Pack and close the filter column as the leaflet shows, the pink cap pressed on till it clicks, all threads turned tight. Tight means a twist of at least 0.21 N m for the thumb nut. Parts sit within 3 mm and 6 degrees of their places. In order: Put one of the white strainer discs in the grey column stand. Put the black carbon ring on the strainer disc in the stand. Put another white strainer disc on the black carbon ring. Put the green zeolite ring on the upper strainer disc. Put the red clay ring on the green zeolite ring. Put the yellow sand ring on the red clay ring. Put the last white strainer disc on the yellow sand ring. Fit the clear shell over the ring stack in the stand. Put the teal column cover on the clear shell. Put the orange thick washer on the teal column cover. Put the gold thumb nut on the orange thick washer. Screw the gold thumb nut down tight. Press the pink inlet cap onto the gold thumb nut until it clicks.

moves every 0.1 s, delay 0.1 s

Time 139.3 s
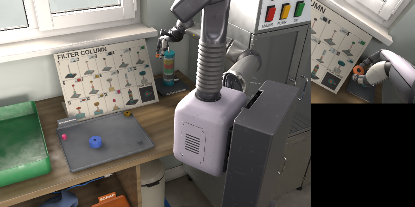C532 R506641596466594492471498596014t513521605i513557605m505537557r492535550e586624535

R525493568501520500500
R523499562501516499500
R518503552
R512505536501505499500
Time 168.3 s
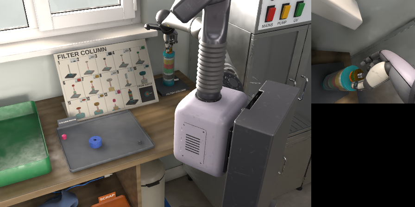C532 R514648626500600500541500591030t513508605i513564605m505536562r492534555e547605541

R491501507t505512499
R488500497t501508499
R486500481t497500500
R489500470t496497501
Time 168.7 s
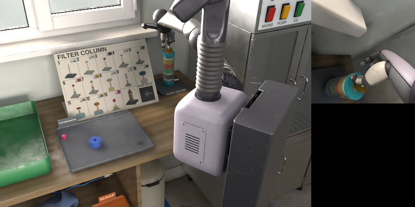C532 R511648627500600500542500591018t517519604i513564605m505536562r492534555e543605541

R499500470t496496501
R508500477
R513501486
R515501491
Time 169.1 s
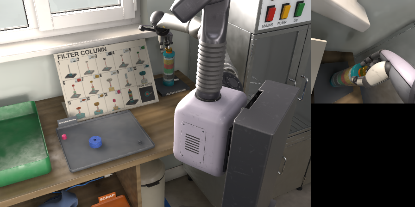C532 R511648620500600501541499591024t513515605i514566606m505536562r492534555e553602541

R517501490t500499500
R516501488
R511501485i499491500
R507500485i499489500
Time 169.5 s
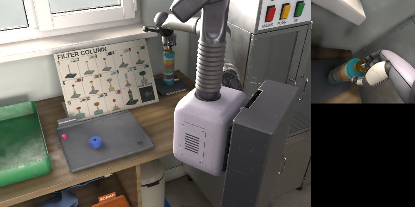C532 R516648617500600501542500591027t513515605i513572605m505536562r492534555e560602540

R508500491i500487499
R511500500i501487499
R512500516i501490499
R509500529i501498500
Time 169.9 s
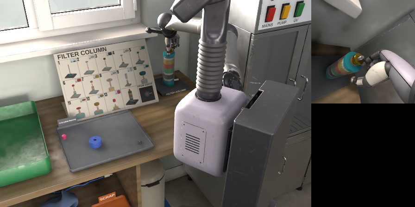C532 R519648616500600500542500591021t513514605i513559605m505536562r492533555e563603540

R501501529i500504501
R493501521i500505501
R487500511i500504500
R484500507
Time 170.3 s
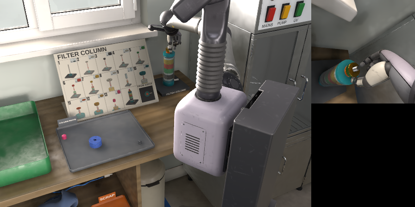C532 R519648624500600500542500591026t509511604i513563606m505536562r492534555e555603541

R483501508t505505500
R484501510t507507500i500501500
R488501512t509511500
R492501512t507513499
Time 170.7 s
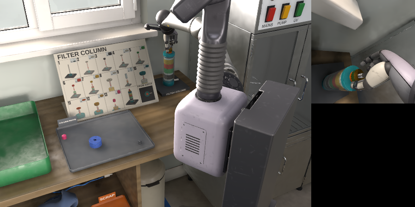C532 R515648626500600500541500591031t511507605i513564605m505536562r492534555e547604541

R491501507t504513499
R488501497t501509499
R487500482t498501500
R489500469t497496501
